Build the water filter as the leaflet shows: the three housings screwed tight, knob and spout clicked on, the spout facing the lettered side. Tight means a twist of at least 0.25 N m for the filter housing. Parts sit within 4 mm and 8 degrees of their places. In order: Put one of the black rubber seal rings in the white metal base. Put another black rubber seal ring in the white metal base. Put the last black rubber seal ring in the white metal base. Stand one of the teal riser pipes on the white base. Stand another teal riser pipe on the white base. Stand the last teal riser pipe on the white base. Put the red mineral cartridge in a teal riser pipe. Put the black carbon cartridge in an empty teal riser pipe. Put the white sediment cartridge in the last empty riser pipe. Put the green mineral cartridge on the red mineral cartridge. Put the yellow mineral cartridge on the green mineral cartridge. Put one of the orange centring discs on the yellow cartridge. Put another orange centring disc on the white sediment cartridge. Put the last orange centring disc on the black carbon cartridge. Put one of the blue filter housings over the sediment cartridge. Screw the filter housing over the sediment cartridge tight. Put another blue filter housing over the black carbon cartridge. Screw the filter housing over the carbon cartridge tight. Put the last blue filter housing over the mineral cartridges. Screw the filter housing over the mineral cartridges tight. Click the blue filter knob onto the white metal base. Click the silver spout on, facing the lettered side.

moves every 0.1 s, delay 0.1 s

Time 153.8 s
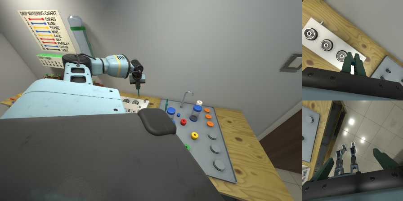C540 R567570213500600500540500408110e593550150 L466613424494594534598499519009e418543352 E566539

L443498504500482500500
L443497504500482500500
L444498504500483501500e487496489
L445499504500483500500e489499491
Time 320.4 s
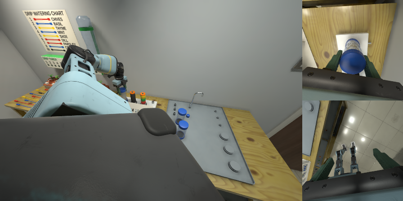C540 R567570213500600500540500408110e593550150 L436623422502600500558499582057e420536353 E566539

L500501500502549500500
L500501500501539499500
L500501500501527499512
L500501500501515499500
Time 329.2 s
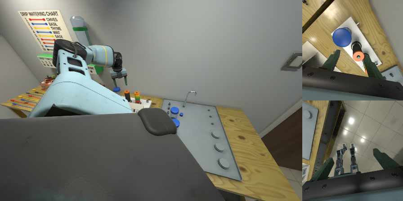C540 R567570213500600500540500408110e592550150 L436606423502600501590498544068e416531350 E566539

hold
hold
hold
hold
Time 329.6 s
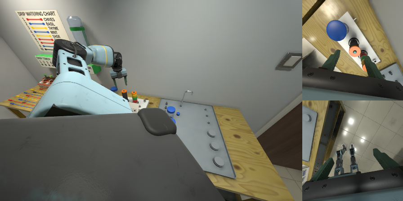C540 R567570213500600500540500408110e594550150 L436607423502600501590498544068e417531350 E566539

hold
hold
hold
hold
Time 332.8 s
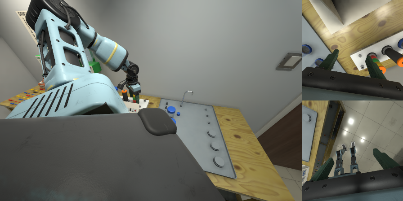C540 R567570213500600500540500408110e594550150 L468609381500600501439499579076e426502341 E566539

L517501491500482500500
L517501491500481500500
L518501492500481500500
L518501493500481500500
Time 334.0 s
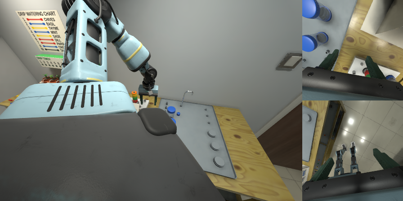C540 R567570213500600500540500408110e593550150 L492611372499600500400499505076e451496345 E566539

L520501500500481500500e513504504
L520501500500482500500e508506505
L519501501500482500500e507507506
L519501501500481500500e512504504
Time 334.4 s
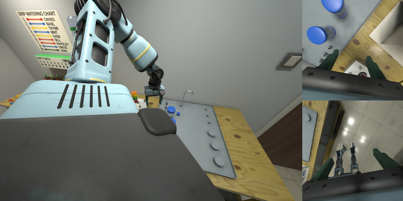C540 R567570213500600500540500408110e593550150 L501611372500600500403500477076e457497347 E566539

L519501501500481499500e512505504
L520501501501482499500e511505504
L520501500501482500500e509507505
L519501500500481500500e509508505
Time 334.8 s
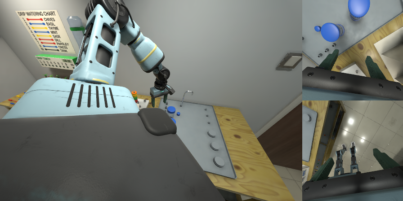C540 R567570213500600500540500408110e593550150 L509612372501600500413500450076e462500349 E566539

L519502501500481500500e514505502
L520502501500482500500e514506503
L519503500500482500500e512507504
L519504501500481499500e510509505
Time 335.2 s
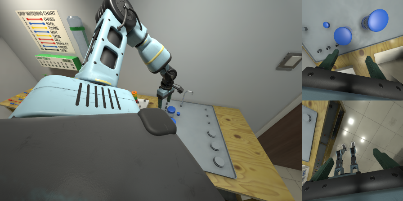C540 R567570213500600500540500408110e593550150 L518612372500600500431500428076e468503350 E566539

L519505501501481499500e513508503
L518506501500482500500
L517508500500482500500
L513511500500484500500
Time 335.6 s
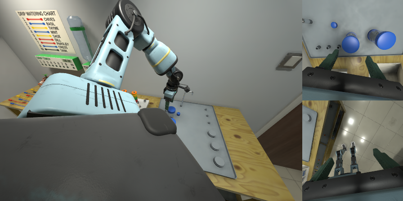C540 R567570213500600500540500408110e594550150 L526614372500600500454500411076e474506351 E566539

L509513501500487499500
L505509500500493499500
hold
hold
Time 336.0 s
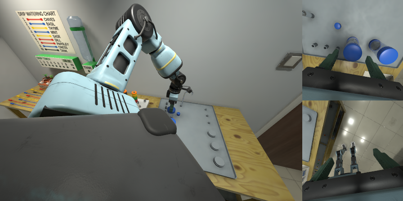C540 R567570213500600500540500408110e593550150 L530619372501600500472500404076e481508351 E566539

hold
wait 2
L499500501
hold
hold
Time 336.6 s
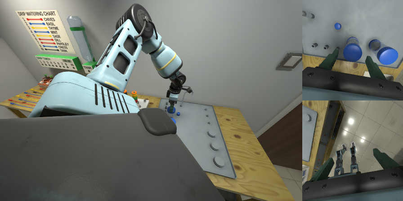C540 R567570213500600500540500408110e593550150 L530619373501600500472500404076e481508351 E566539

hold
L500515500500499500500
L499529500
L499530500
L500521500501500500500
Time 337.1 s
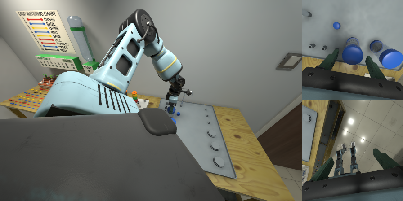C540 R567570213500600500540500408110e594550150 L530625373501600500473500404076e484512352 E566539

L500511500
hold
L500500500
L500500500500500500473
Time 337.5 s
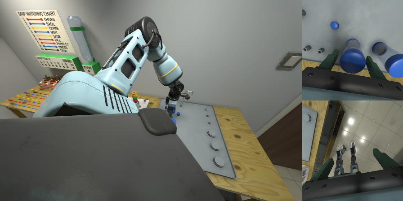C540 R567570213500600500540500408110e593550150 L530631373500600501473501404076e487515353 E566539

hold
hold
hold
hold
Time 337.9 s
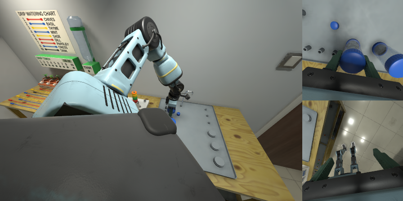C540 R567570213500600500540500408110e593550150 L530631373500600501473501404057e487515353 E566539

hold
L498488501500498500492
L494476503500497500500
L483469508500494500500
L472468514500491500500
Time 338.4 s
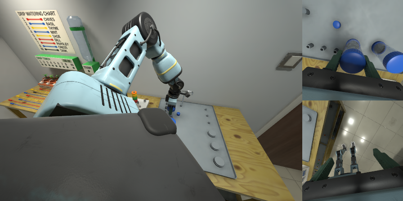C540 R567570213500600500540500408110e593550150 L529626373501600501475501403057e484511352 E566539

L464470519500490500500e459485500
L460475521499490501500e459489500
L459479522499490501500e463490497
L459480522500490500500e466491495
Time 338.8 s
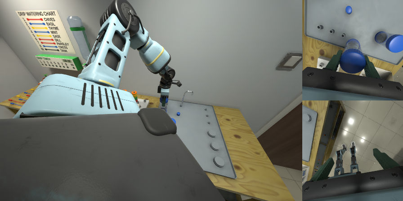C540 R567570213500600500540500408110e594550150 L514613381501600500489500401057e467504351 E566539

L458481522501491500500e467493494
L458480522501491501500
L458480522500490501500
L458480523500490500500
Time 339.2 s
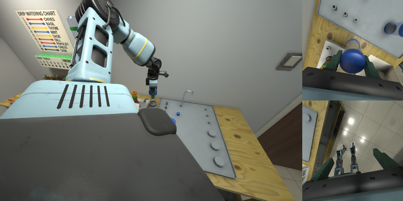C540 R567570213500600500540500408110e594550150 L496605391501600501503501400057e452501349 E566539

L458480523500490500500
L458480522500490501500
L458480522500490501500
L458480522500490501500
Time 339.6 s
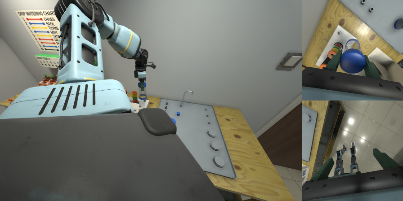C540 R567570213500600500540500408110e594550150 L477596401501600501519501402057e442499345 E566539

L459481522500490500500
L458482522500490500500
L457483523500490501500
L458486523500491501500
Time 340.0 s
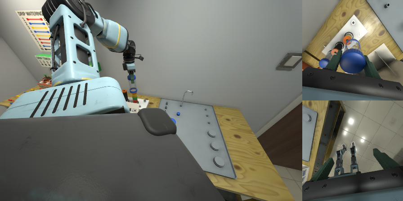C540 R567570213500600500540500408110e593550150 L459587411500600500533500406057e435500344 E566539

L462495521500492501500e489516507
L468503517501492500500e490517508
L478511512501494500500
L489514506500497501500
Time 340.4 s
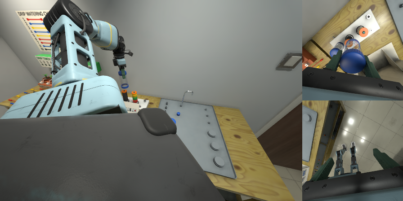C540 R567570213500600500540500408110e594550150 L442585420500600500546500411057e431506347 E566539

L497510502500498501500
hold
hold
hold
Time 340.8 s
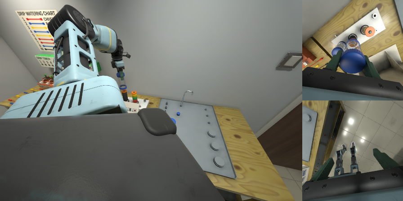C540 R567570213500600500540500408110e593550150 L439589421499600501549501413057e431509348 E566539

L500507501
L500514502
L500514501
L500509500
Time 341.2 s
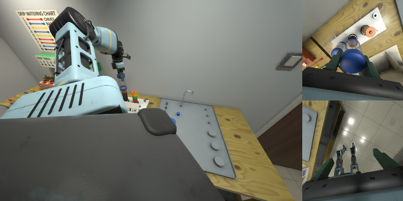C540 R567570213500600500540500408110e593550150 L439592422499600500549501413057e431511349 E566539

L500508499
L500509500
L500509500
L500507501
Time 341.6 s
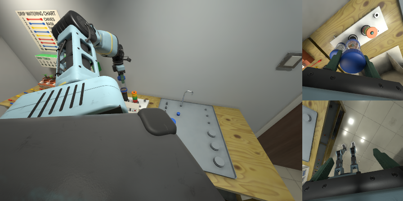C540 R567570213500600500540500408110e593550150 L439596422499600501549501413057e431512350 E566539

L500504500
hold
hold
hold
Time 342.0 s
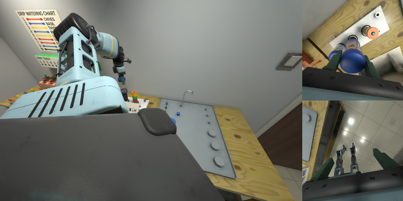C540 R567570213500600500540500408110e593550150 L439598422499600501549501413057e431513351 E566539

L500514500
L500530500
L500542500
L500542501500500499500
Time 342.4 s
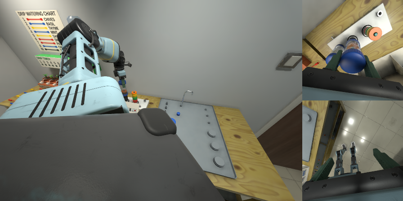C540 R567570213500600500540500408110e593550150 L439607422499600501549501413057e431517352 E566539

L500535500
L500524500
L501513500
L501505500
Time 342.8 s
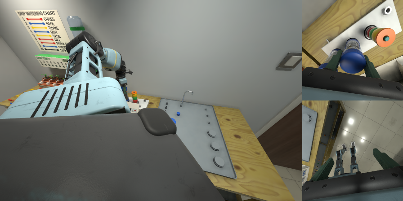C540 R567570213500600500540500408110e593550150 L439621422500600500549500413057e431526356 E566539

L500501500
hold
hold
L500500500499522500500
L500500501499543500500
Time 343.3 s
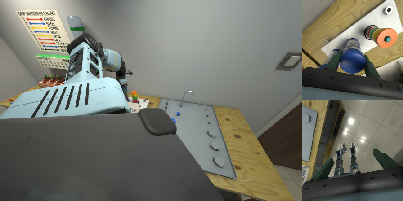C540 R567570213500600500540500408110e593550150 L439621422500600500545500411057e431526356 E566539

L500501501499550500500
L501501501499551500500
L501501501499551500500
L501501501499551500500
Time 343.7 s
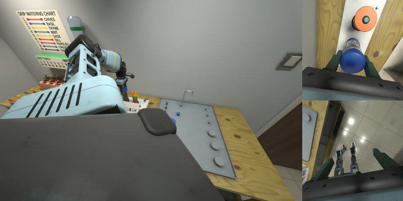C540 R567570213500600500540500408110e594550150 L439621422500600501472501404057e429528356 E566539

L501501501498551500500e493509499
L501501501498551500500
L501501501499551500500
L501501501499552501500
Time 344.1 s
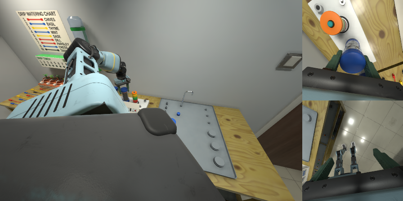C540 R567570213500600500540500408110e594550150 L440622422500600500413501451057e426531355 E566539

L501501501499552501500
L501501501499551500500
L502501501499551500500
L502501501500551500500
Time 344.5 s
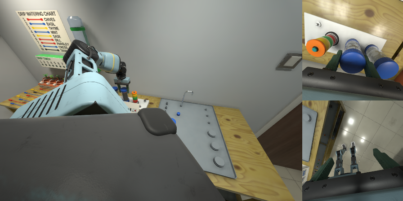C540 R567570213500600500540500408110e594550150 L439622422500600500403500526057e425532355 E566539

L502501501500551500500
L502501501500551500500
L502501500499551500500e496506499
L502501500499551500500
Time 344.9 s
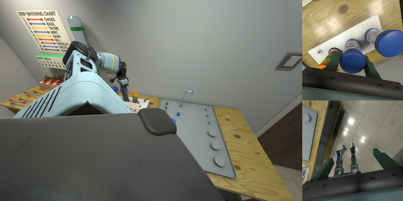C540 R567570213500600500540500408110e594550150 L440622422500600500449499586057e424533354 E566539

L502501500499551500500
L502501500499551499500
L502501500499551499500
L502501499498552500500
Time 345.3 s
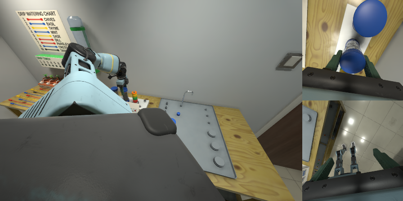C540 R567570213500600500540500408110e594550150 L439622422500600501522499597057e422534354 E566539

L502501499498552500500
L501501499498551500500
L501501499499551500500
L501501499499549501500
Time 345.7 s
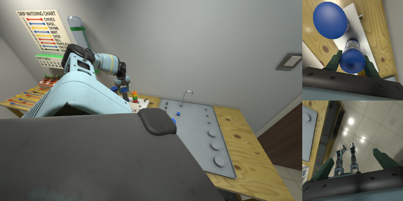C540 R567570213500600500540500408110e594550150 L439622422500600501584499554057e421535353 E566539

L501501499499540501500
L501502499499529501511e498506500
L501501500499516501500
L500501501499501501500
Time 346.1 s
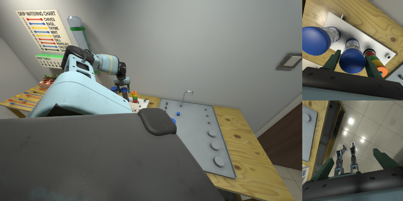C540 R567570213500600500540500408110e593550150 L440622422500600501600500503068e420536353 E566539

L499500501500478501500
L500500500500458500500
L500500500500450500500
L500500500501448500500
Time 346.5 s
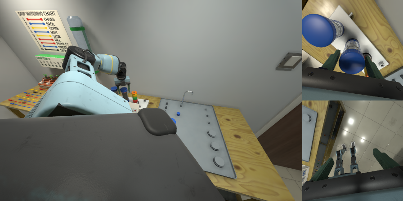C540 R567570213500600500540500408110e593550150 L439622422500600500590500543068e421537353 E566539

L500500500501448500500
L500499500500448500500
L500500500500448500500
L500500500501448500500
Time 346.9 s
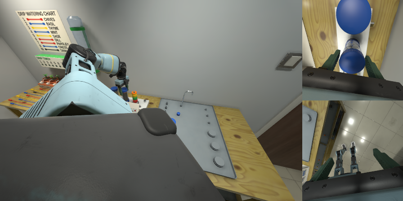C540 R567570213500600500540500408110e594550150 L440622422500600500533500594068e422535354 E566539

L500500500501448500500e500499500
L500500500500448500500
L500500500500448500500
L500499500501448501500
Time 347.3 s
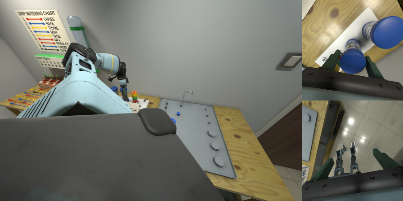C540 R567570213500600500540500408110e593550150 L439622422500600500456500590068e422534354 E566539

L500500500501448501500
L500500500501447500500
L500500500501448500500
L500500500500448500500e502499501
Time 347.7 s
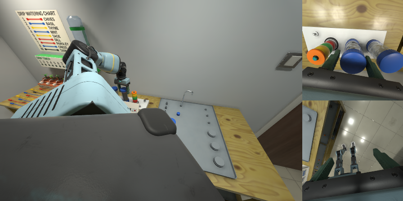C540 R567570213500600500540500408110e593550150 L439622422500600501405500531068e424532354 E566539

L500500500500448500500
L500500500501448500500
L500500500501448500500
L500500500500448500500
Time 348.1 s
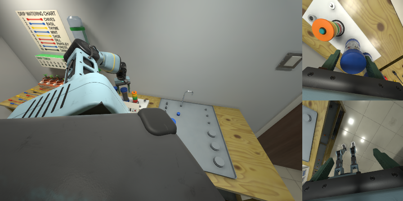C540 R567570213500600500540500408110e593550150 L440622422500600500411500455068e426531355 E566539

L500500500500448500500
L500500500501448500500
L500499500501448500500e503497501
L500499500500450500500
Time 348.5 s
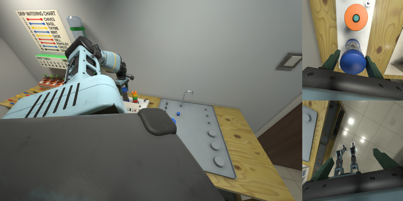C540 R567570213500600500540500408110e593550150 L440622422500600501470501405068e428529355 E566539

L500500500500459500500
L500500500500471500500
L500500500500485500500
L500500500500495500500
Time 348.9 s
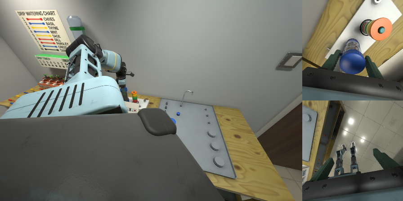C540 R567570213500600500540500408110e593550150 L439622422500600500524500403068e429528356 E566539

hold
L500500500500500500481
hold
hold
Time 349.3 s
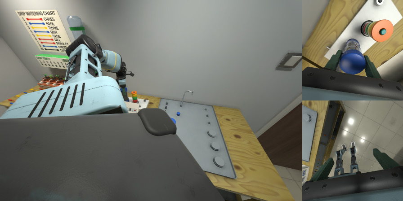C540 R567570213500600500540500408110e593550150 L439622422500600500526500403056e430528356 E566539

hold
hold
L500500500500500500492
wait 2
L500500500500522500500
L500500500500544500500
L500500500499551500500
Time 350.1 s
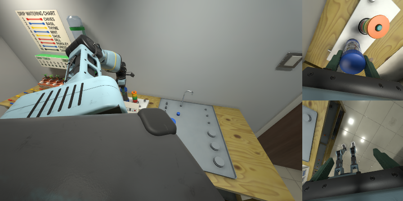C540 R567570213500600500540500408110e593550150 L439622422500600500503500400056e429528356 E566539

L500500501499551500500
L500500501499552500500
L500500501499552500500
L500501501499552501500
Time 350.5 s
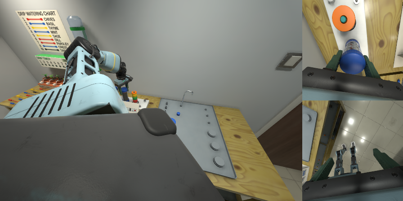C540 R567570213500600500540500408110e593550150 L439622422500600501432501427056e427530355 E566539

L500501501499551501500
L500501502499551500500
L500501502500552500500e494507499
L501501502500552500500
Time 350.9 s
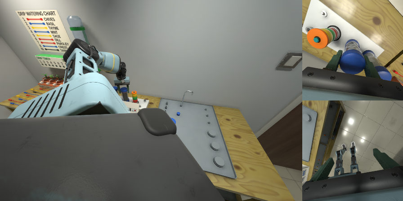C540 R567570213500600500540500408110e593550150 L439622422500600500400500496056e425531355 E566539

L501501502500552500500
L501501502500552500500
L502501502500551500500
L502501501499551500500
